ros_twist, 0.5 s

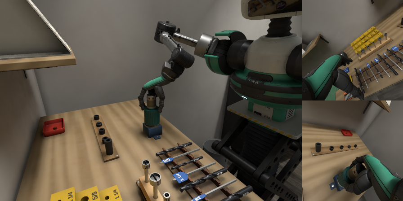R 439 -188 973, 9 6 -99, 60 -80 1, 53, tips 16 12 124, 24 80 125, 6 80 125, -10 43 55, -22 42 51. L 392 325 1103, 0 0 -100, -100 0 0, 96, tips 15 12 123, 21 -106 124, 4 -106 125, -13 -107 122, -28 -104 102. Base. Camera 711 364 1247, -41 -84 -37, -89 45 -2

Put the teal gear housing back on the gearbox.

right_twist: {linear: {x: 0.002, y: 0.003, z: -0.001}, angular: {x: 0.04, y: -0.03, z: -0.35}}
right_gripper: {position: 0.059}
right_thumb: {thumb_x: -0.004, thumb_y: -0.065, thumb_z: 0.012}
right_index: {index_x: 0.001, index_y: 0.037, index_z: 0.004}
right_middle: {middle_x: 0.002, middle_y: 0.039, middle_z: 0.008}
right_ring: {ring_x: 0.000, ring_y: 0.000, ring_z: 0.000}
right_little: {little_x: 0.000, little_y: 0.000, little_z: 0.000}
left_twist: {linear: {x: 0.000, y: 0.000, z: 0.000}, angular: {x: 0.00, y: 0.00, z: 0.00}}
left_gripper: {position: 0.096}
left_thumb: {thumb_x: 0.000, thumb_y: 0.000, thumb_z: 0.000}
left_index: {index_x: 0.000, index_y: 0.000, index_z: 0.000}
left_middle: {middle_x: 0.000, middle_y: 0.000, middle_z: 0.000}
left_ring: {ring_x: 0.000, ring_y: 0.000, ring_z: 0.000}
left_little: {little_x: 0.000, little_y: 0.000, little_z: 0.000}
cmd_vel: {linear: {x: 0.000, y: 0.000}, angular: {z: 0.000}}
